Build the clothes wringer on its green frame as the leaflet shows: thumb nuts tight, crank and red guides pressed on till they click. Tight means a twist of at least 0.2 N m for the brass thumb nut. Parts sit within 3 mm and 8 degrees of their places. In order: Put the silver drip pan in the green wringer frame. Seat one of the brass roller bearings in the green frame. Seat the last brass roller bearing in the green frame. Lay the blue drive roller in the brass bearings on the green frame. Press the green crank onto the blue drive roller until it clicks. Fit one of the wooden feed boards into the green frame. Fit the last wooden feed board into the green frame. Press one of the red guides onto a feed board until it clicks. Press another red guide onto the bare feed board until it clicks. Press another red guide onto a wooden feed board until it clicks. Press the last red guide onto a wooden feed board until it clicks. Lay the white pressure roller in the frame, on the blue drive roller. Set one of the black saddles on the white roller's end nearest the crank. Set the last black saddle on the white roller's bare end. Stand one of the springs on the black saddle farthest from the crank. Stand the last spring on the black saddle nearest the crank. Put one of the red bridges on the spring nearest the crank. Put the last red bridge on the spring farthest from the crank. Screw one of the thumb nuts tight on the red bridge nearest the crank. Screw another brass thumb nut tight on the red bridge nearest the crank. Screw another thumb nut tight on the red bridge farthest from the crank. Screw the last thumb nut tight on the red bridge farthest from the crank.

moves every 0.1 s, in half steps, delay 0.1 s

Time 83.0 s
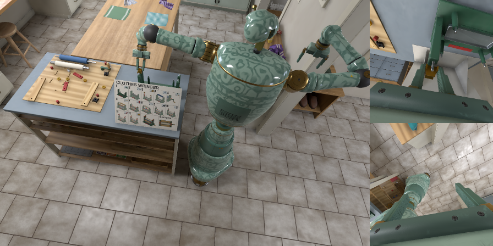C557 R710703508500600501592501462110e737665441 L446756525492578438599500487028e473670505

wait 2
L500500500
L500504500
L500508500
L501510498
L501512498
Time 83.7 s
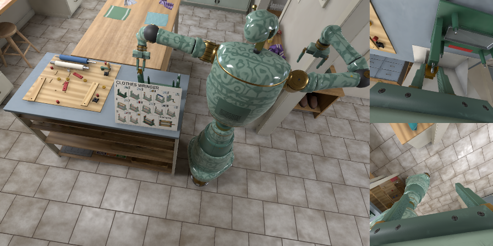C557 R710703508500600501592501462110e737665441 L446757526492578438599500488028e473670506

L500508500
hold
hold
hold
L501506498
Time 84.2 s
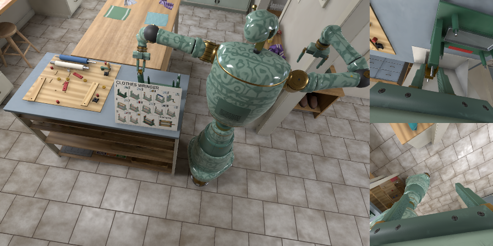C557 R710703508500600501592501462110e737665441 L446759525492578438599500487028e473671507

L501520498
L500534500
L500546500
L500552500
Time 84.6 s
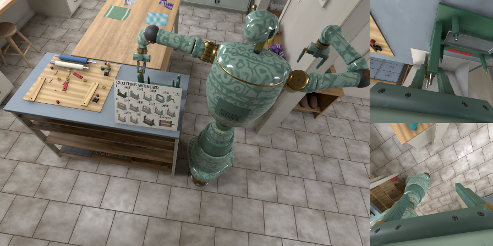C557 R710703508500600501592501462110e737665441 L446766525492578438599500488028e473674510

L500554500
L500554500
L500554500
L498548499
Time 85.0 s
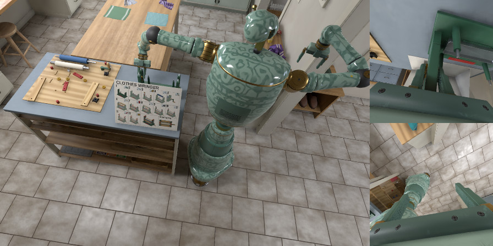C557 R710703508500600501592501462110e737665441 L446778525492578438599500488028e475681518

L499540497
L501528498
L501520498
L498510499
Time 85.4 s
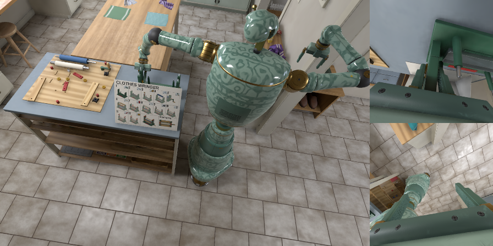C557 R710703508500600501592501462110e737665441 L446784525492578438599500487028e476684521

hold
L501500498500498500500
hold
hold
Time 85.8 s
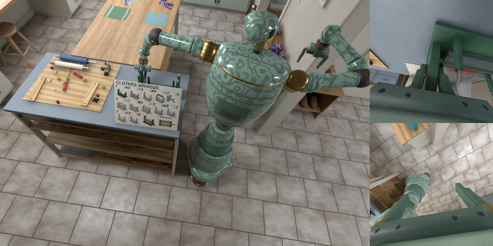C557 R710703508500600501592501462110e737665441 L446785525492578438599500488028e477685522

hold
L499502497
L499504497
L499508497
L499510497
L499512497
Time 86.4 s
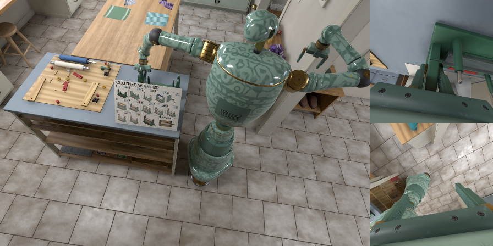C557 R710703508500600501592501462110e737665441 L446786526492578438599500488028e477686523

L500498500
hold
hold
hold
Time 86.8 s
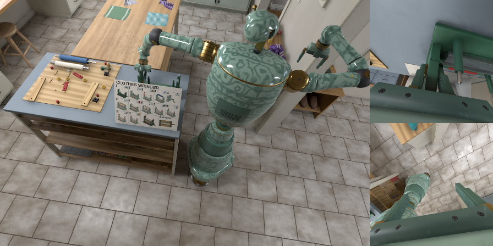C557 R710703508500600501592501462110e737665441 L446786526493578438599500488028e477686523

hold
L501500498500500500511
hold
hold
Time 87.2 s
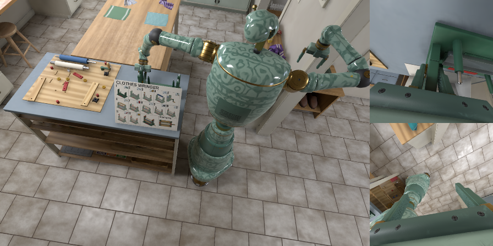C557 R710703508500600501592501462110e737665441 L446786525492578438599500488039e477686523

hold
hold
hold
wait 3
Le499502497
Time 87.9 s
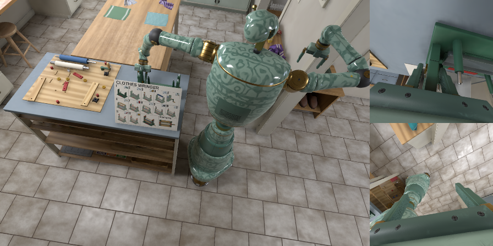C557 R710703508500600501592501462110e737665441 L446786525492578438599500488039e477686523

L501494498e497498489
Re502502501 L501466498e483488456
L502430501e472476428
L503398499e474470406
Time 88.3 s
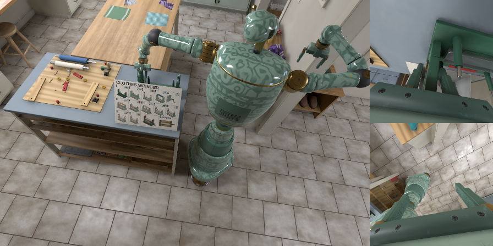C557 R710703508500600501592501462110e737665441 L446779526492578438599500488039e474683515

L502378497500498500500
L503376502504494505500
L515388510507484511500
L537420523515468521500
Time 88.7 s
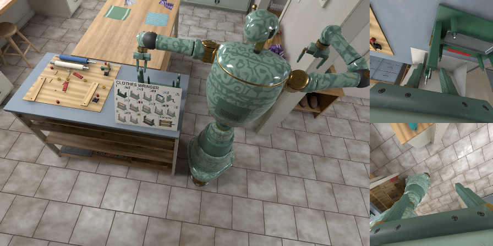C557 R710703508500600501592501462110e737665441 L448755527493581441600504494039e471674498

L559452534524452526500e502470471
L571474542527444529500
L577484546530442528500
L581490548530440524500
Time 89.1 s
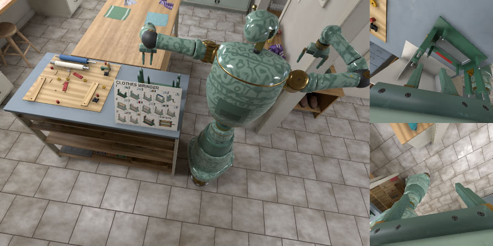C557 R710703508500600501592501462110e737665441 L462748535494589456592523532039e472668493

L581492551531438519500e502488497
L579496554530436516500e502492501
L576502559529436514500e501498510
L568510568530436509500e499508521
